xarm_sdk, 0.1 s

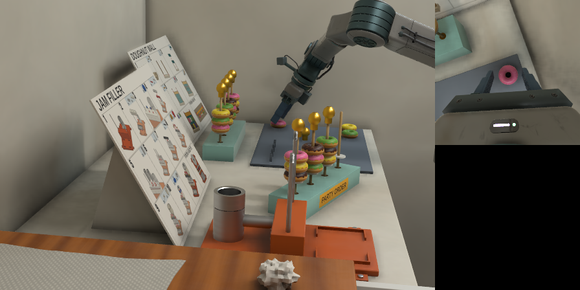R 549 -383 42, 44 -25 -87, -48 -88 1, 63. Base. Camera 923 1522 485, -9 -96 -27, -100 9 2
arm.set_servo_cartesian([549.5, -383.1, 42.0, 179.5, -30.1, -28.6])
arm.set_gripper_position(483)
base.move(0.0, 0.0, 0.0)

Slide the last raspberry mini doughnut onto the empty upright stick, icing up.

arm.set_servo_cartesian([549.4, -383.2, 29.0, 179.5, -30.1, -28.6])
base.move(-0.2, 0.0, 0.0)
